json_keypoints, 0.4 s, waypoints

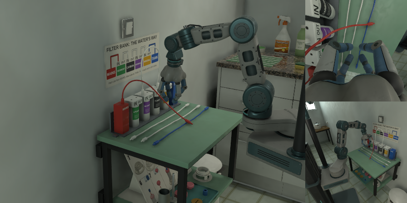R 514 263 158, 15 -10 -98, -94 28 -17, 31, tips 0 -25 158, 25 0 157, 0 25 158, -25 0 157. Camera -655 1367 719, 72 -61 -34, -64 -76 1
{"arm": {"points": [495.7, 274.6, 276.5, 537.8, 255.6, 162.9, 490.1, 269.9, 154.1], "thumb": [0.0, -24.7, 157.5], "index": [24.6, 0.0, 157.5], "middle": [0.0, 24.9, 157.7], "ring": [-25.1, 0.0, 157.4]}}

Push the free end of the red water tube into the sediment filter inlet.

{"arm": {"points": [499.4, 187.8, 253.9, 525.3, 171.3, 135.1, 474.8, 172.2, 134.7], "index": [24.7, 0.0, 157.7], "middle": [0.0, 24.8, 157.7], "ring": [-25.5, 0.0, 157.6]}}
